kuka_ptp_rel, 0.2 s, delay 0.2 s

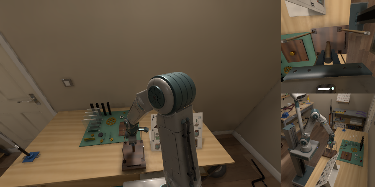R joints -15 19 14 134 -8 28 -55, 373 165 162, 0 1 -100, -100 -1 0, 22. Torso joints 600. Base. Camera 13 143 811, 83 -7 -55, -9 -100 0

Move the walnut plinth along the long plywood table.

PTP_REL {A1 -0.13, A2 0.74, A3 -0.23, A4 -0.10, A5 -0.33, A6 -0.59, A7 0.19}
GRIP(0.4)
